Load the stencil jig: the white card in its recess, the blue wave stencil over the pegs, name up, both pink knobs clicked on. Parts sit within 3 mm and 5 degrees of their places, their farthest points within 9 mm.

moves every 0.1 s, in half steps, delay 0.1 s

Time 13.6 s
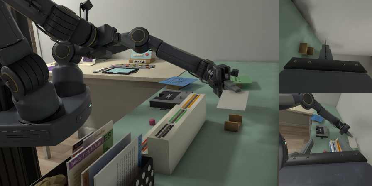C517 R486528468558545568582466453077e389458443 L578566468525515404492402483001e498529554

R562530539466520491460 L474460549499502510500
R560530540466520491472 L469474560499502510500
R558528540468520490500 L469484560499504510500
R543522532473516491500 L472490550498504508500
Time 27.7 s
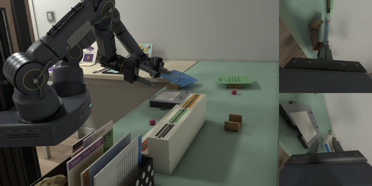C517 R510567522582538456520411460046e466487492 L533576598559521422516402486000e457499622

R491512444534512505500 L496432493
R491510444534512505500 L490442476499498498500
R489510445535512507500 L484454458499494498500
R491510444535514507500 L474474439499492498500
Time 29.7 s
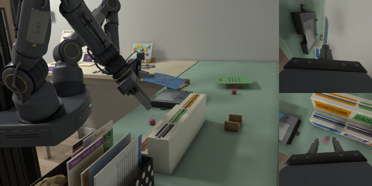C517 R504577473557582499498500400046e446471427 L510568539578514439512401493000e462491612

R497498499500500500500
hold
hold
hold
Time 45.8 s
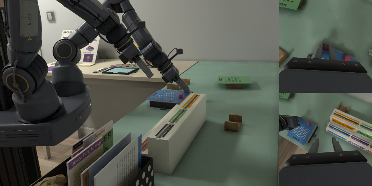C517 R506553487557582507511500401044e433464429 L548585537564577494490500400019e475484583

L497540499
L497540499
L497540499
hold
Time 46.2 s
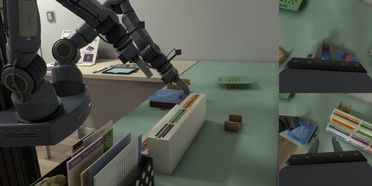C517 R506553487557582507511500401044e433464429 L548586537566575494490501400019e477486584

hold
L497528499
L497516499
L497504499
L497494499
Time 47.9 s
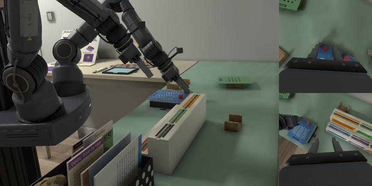C517 R506553487557582507511500401044e433464429 L548584536562578494490500401044e475484583

L497498499
L497480499
L496456500
L485428502
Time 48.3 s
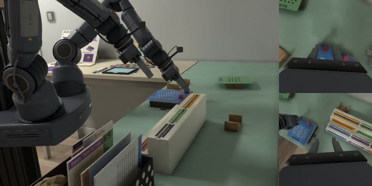C517 R506553487557582507511500401044e433464429 L547580537562578494490500400044e472481583

L469412503
L442416505
L424434507
L430452508
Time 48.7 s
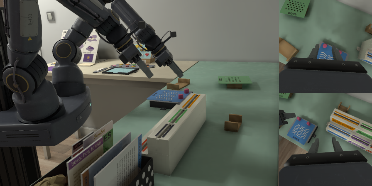C517 R506553487557582507511500401044e433464429 L539565537562578494490500400044e462472584

L449468506
L473484503
hold
hold
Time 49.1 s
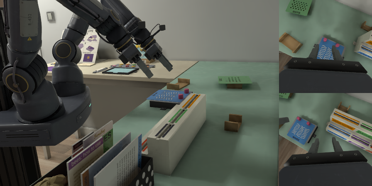C517 R506553487557582507511500401044e433464429 L530560538562578494490500401044e450466587

L498500501
hold
hold
hold
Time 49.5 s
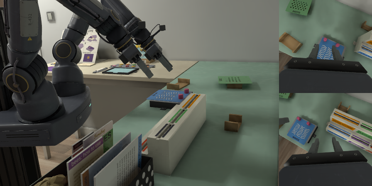C517 R506553487557582507511500401044e433464429 L530560538562578494490500400044e450466587

hold
hold
hold
hold
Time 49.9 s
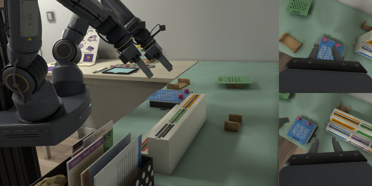C517 R506553487557582507511500401044e433464429 L530560538562578494490500400044e450466587

done
